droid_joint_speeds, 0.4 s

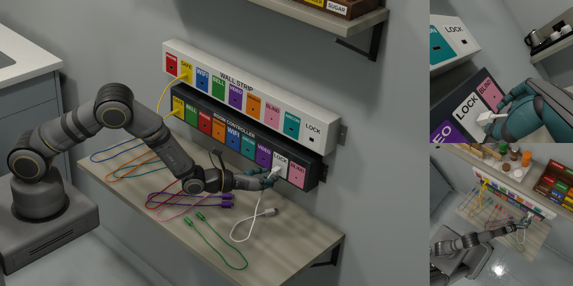R joints 48 47 11 102 -3 -52 79, 560 -360 138, 99 -1 -14, -1 -100 0, 16, tips 13 19 104, 13 59 105, 5 36 63. Torso joints 573. Base. Camera -531 -1205 1139, 60 58 -55, 71 -70 3

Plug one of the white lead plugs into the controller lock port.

[-0.02, -0.36, -0.01, 0.43, 0.17, 0.01, -0.11, 0.81, 0.000, 0.003, 0.001, 0.001, -0.003, 0.001, -0.002, 0.000, -0.001, 0.000, 0.000, 0.000, 0.000]
